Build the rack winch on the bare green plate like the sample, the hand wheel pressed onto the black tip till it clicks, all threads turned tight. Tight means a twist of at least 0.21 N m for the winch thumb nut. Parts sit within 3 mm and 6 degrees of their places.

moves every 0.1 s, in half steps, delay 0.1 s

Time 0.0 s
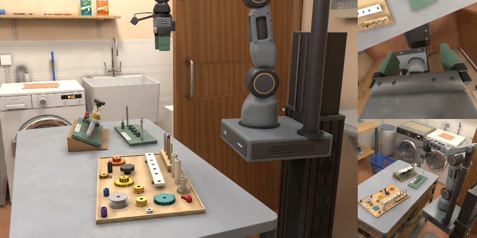C515 R487524594500600500481500598094e570476593

hold
B495500500
B481500500
B467500500
B460500500
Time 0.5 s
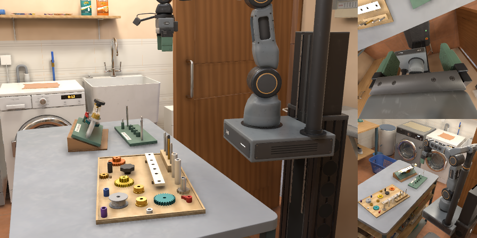C515 R494525596500600500481500598094e578476595

B465500501
B479500501
B494500502
B501500507
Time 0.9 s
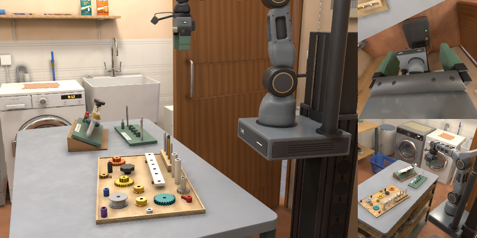C515 R504524597500600499481500598094e588476597

B501500515
B500500525
B500500532
R499500498 B501500539
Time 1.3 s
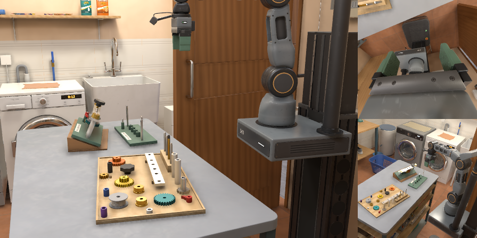C515 R504524590500600499474501597094e588476595

B501500546
B501500553
B501500559
B501500563
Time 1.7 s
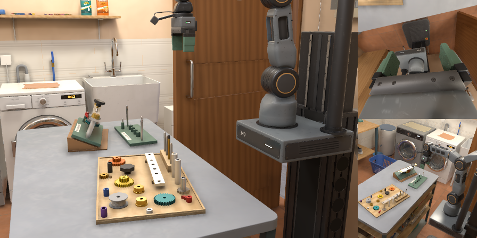C515 R507524571500600500457500590094e588476592

R499500498 B501500567
R502500499 B501500572
B501500576
R500500500 B501500579
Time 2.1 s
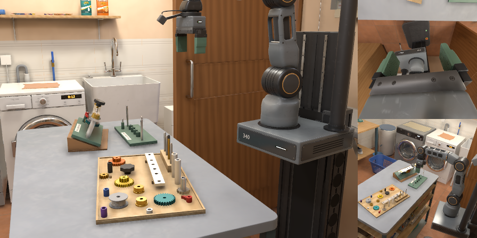C515 R516524548500600500438500578094e590476587

B501500580
B501500582
B501500582
B501500581
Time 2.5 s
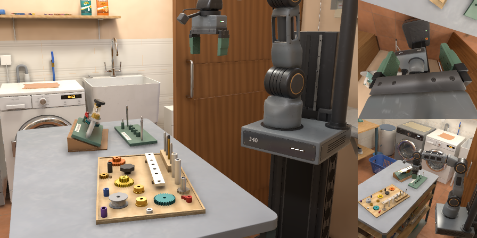C515 R531524526500600500420500561094e594476582

B502500581
B502500578
B501500575
B501500571
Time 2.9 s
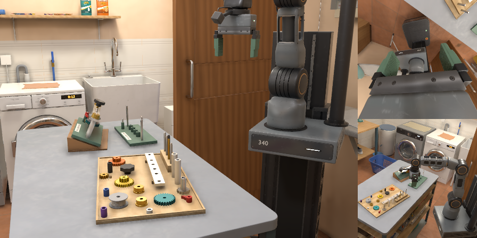C515 R550524509500600500408500540094e598476578

B501500566
B501500563
B501500556
B501500550
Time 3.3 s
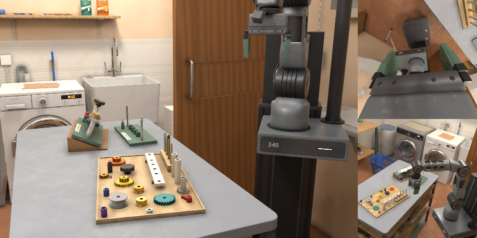C515 R566524500500600500403500525094e602476576

B500500543
B500500536
R498500501 B501500529
B501500521
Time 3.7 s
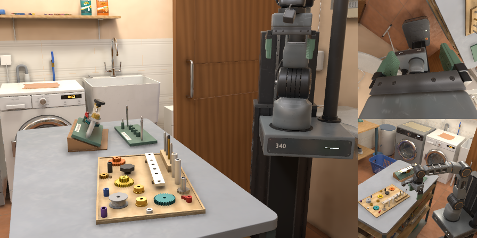C515 R577524496500600500401500513094e604476575

B500500513
R498500501 B500500504
B502500491
B507500475
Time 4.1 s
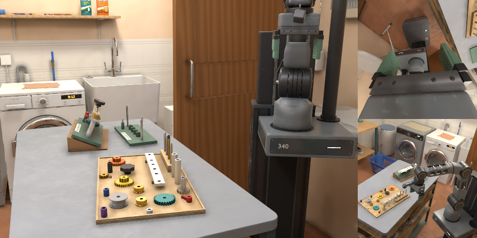C515 R577524495500600500401500513094e604476575

R499500498 B512500457
R497500500 B515499444
B517499436
B518499434
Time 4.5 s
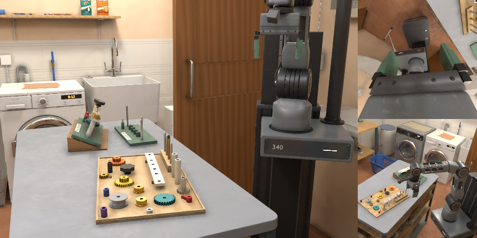C515 R558524496500600500404500530094e600476570

B518499438
B516499445
B512499457
B508500472
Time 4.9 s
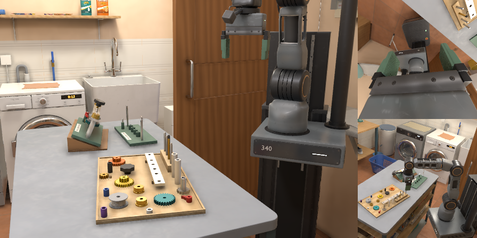C515 R543525498501600500410501543094e594476565

B504500487
R502500499
B500500499
B501500497
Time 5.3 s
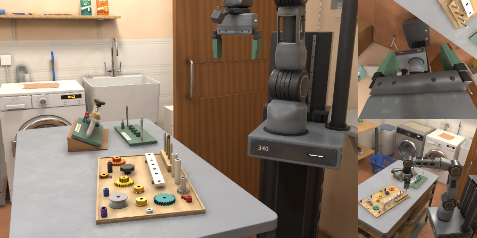C515 R541524499500600500411501545094e593476564

B501500495
B502500493
B502500491
B503500490
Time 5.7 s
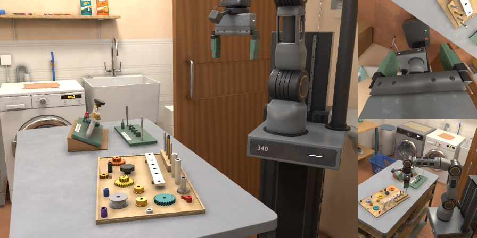C515 R538525499500600500412500547094e592476564

B503500489
B503500488
B503500487
B504500486
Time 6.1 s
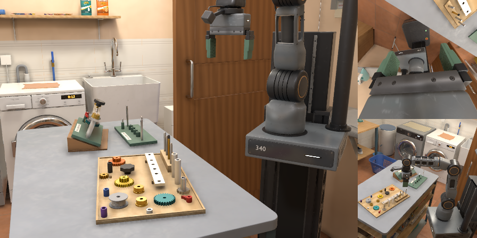C515 R534524501500600500414500551094e591476563

B504500485
B504500485
B505500484
B505500484
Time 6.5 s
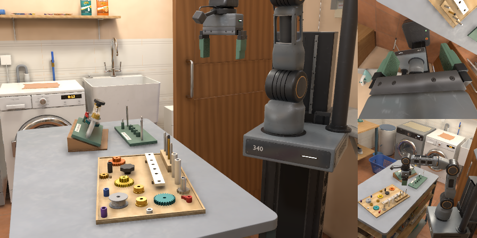C515 R530524502500600500416500555094e589476562

B505500483
B505500483
B505500482
B505500483
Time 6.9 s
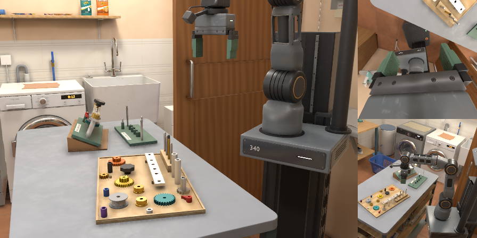C515 R524525504500600500419500559094e587476561

B505500483
B504500483
B504500483
B505500484
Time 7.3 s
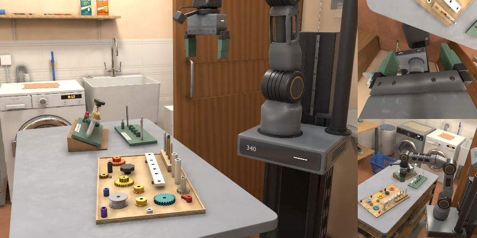C515 R520524507500600500422500563094e585476560

B505500485
B504500485
B503500486
B503500487
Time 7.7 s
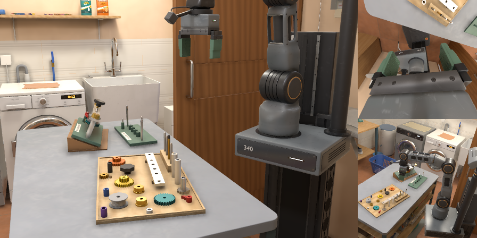C515 R515524509500600500425500567094e583476559

B504500489
B503500490
B503500491
B502500492
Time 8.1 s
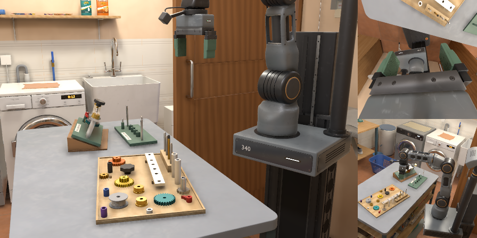C515 R512524511500600500427500569094e581476559

B502500493
B501500495
B501500497
B501500498
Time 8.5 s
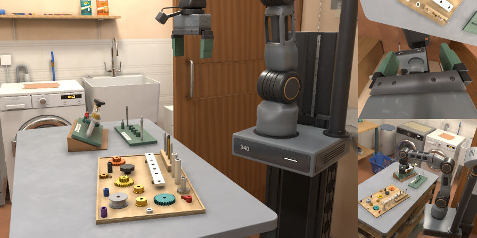C515 R511524512500600500428501570094e581476559

hold
hold
hold
hold
hold
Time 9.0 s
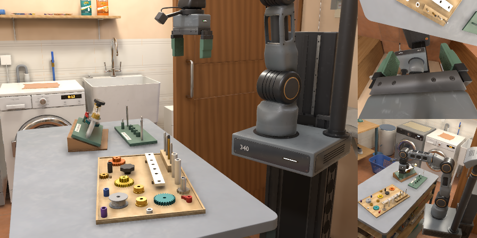C515 R511524512500600500429500570094e580476559

hold
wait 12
B500500497
B500500488
B500500472
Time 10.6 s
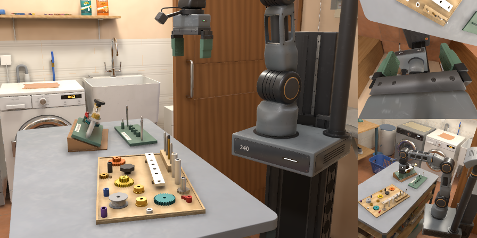C515 R511524512500600500429500570094e580476559

R498500501 B500500455
B500500443
B500500435
R498500501 B500500432
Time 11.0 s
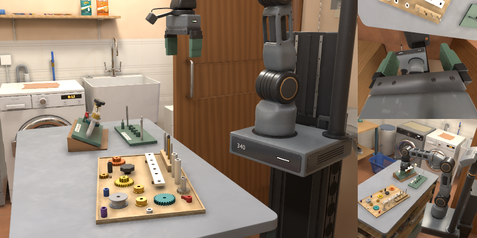C515 R501524528500600500442500581094e578476562

B500500432
B500500437
B500500445
B500500458
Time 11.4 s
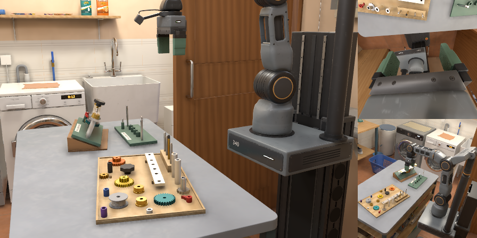C515 R494525547500600499459501591094e576476566

R502500499 B500500474
B501500490
R500500497 B509500499
B521500502
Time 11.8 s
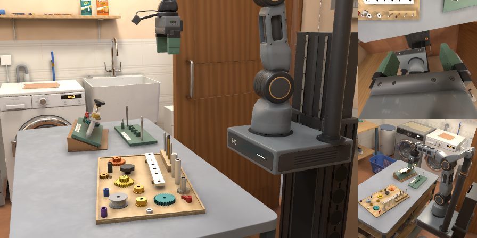C515 R492524552500600499463501593094e574476566

B529500501
B526500501
hold
hold
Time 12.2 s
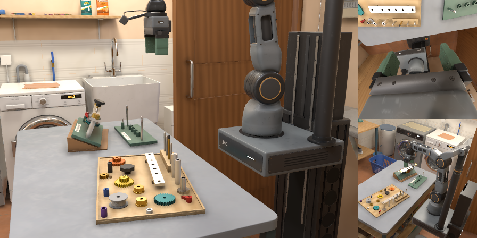C515 R482525547501600500463500593094e565476563

hold
R500500500
hold
hold
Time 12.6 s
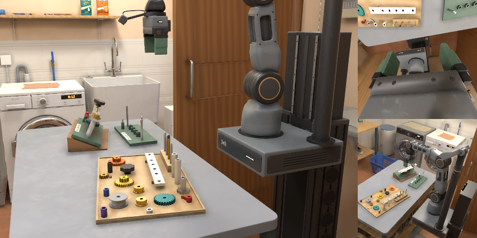C515 R483525548500600500463500593094e566476563

R506518485
R509542466
R516562448
R522574439500500500460
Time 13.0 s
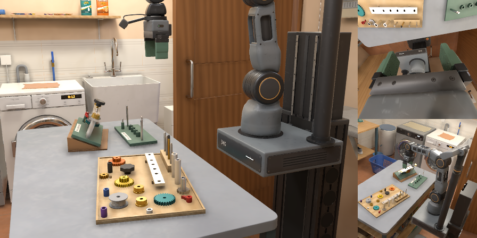C515 R485531543500600500463500593094e566476562

R523582433500500500460
R523582433500500500460
R524582432498500501460
R524580432498500501460
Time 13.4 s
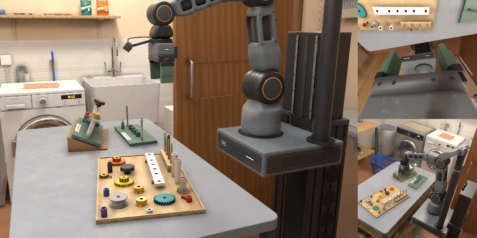C515 R490551527500600500463500593072e564476560

R523582433499500498460
R523582433499500498467
R523582433
R522582436
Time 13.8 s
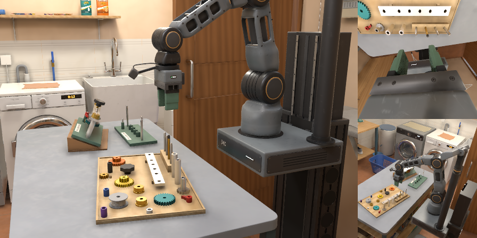C515 R496569512501600500463500593036e556478553

R518574447498502501500
R513562463
R506542481
R501524492
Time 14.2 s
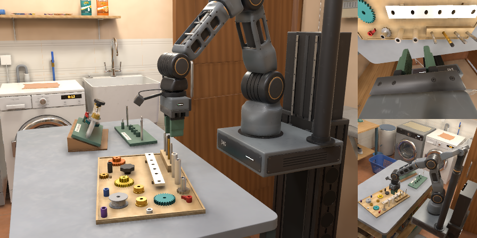C515 R499583503500600500464500593030e550482545

R500510497
R500502500
hold
hold
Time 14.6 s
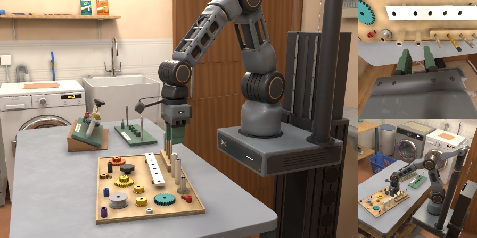C515 R499584503500600500464500593030e550482545

R498512504
R499524506
R500534503
R500540500
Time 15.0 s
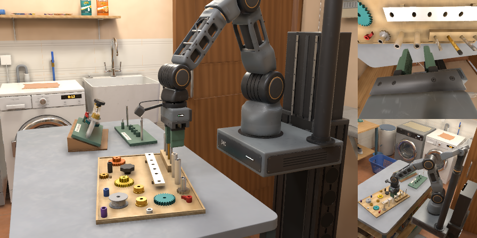C515 R498589504500600500464500593030e547483543

R500544500500498500500
R500540500
R501530502
R500522500
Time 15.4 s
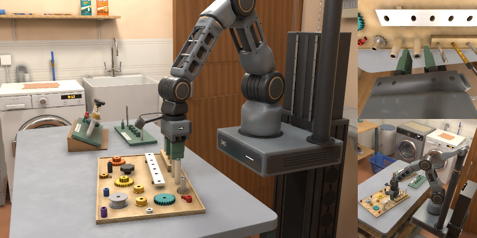C515 R499598504500600500463500593030e543486540

R500510500
R500502500
hold
R500500500500500500470
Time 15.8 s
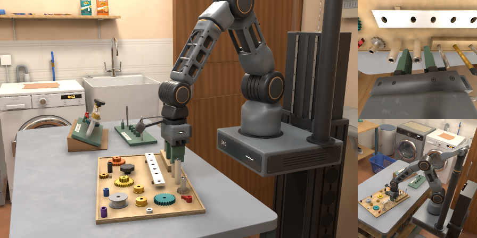C515 R498599504500600500463500593030e542487539

hold
hold
hold
hold
hold
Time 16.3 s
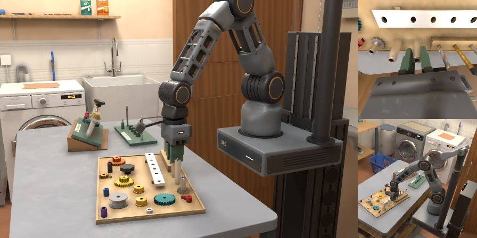C515 R498599504500600500463500593017e542487539

R500496500
R500476500
R500452500
R498424501
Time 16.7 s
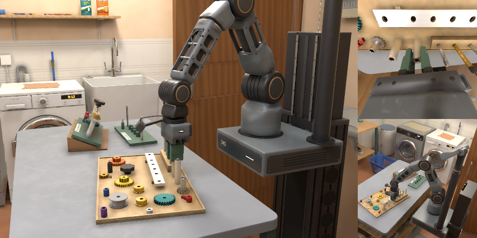C515 R498595504500600500463500593017e545485541

R496406505
R491406522
R484418542
R474436566
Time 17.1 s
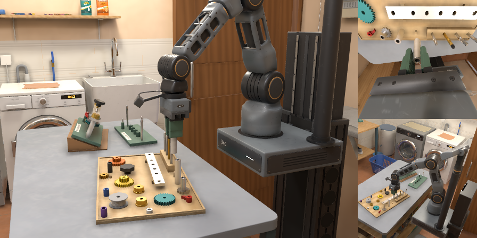C515 R497576507500600499463501593017e554479550

R469456583
R466472592
R465484593
R464492596
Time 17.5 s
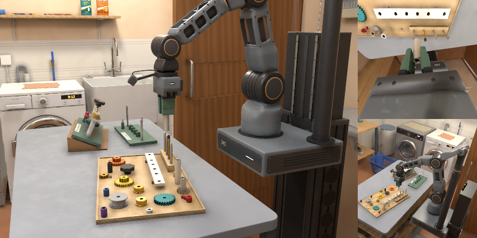C515 R489566528500600499463501593017e558478557

R464498596
R462502600
R464504599
R464504596
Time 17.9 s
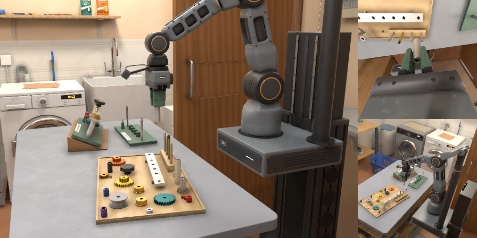C515 R482566549500600499463501593017e555478561

R463502597
R464502599
R464504599
R464504596
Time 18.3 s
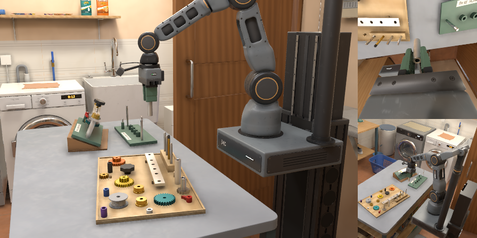C515 R474566570500600499463501593017e549480566

R463506595
R470512580
R477518562502498499500
R487518537
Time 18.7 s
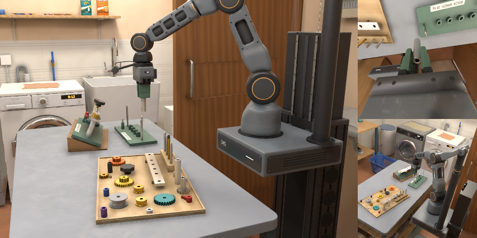C515 R467568588501600499463501593017e541483571

R494516515
R498510504
hold
hold
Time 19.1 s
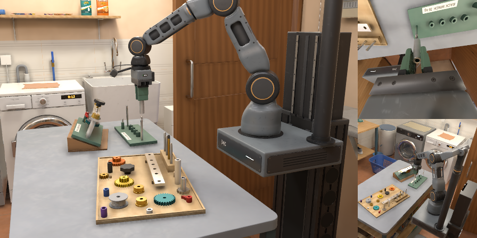C515 R466570590501600500462501593017e540484572

hold
R498506497
R496514495
R498516497
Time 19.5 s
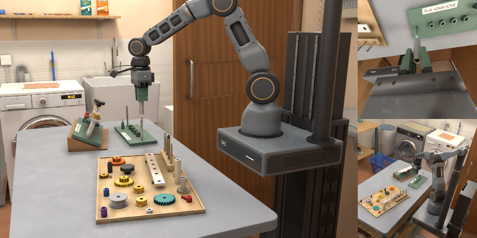C515 R466572589501600500462501593017e539484572

R500516497
R502518499
R500524500
R500536500
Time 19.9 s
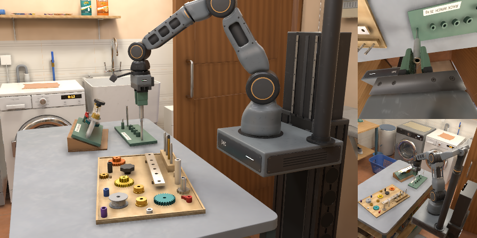C515 R466576589501600500462501593017e537485573

R500548500
R500554500
R500556500
R502554499
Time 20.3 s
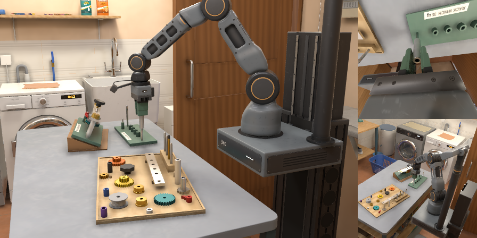C515 R466589589501600500462501593017e532489574

R502550499500500503500
R500538500
R500524500
R500512500
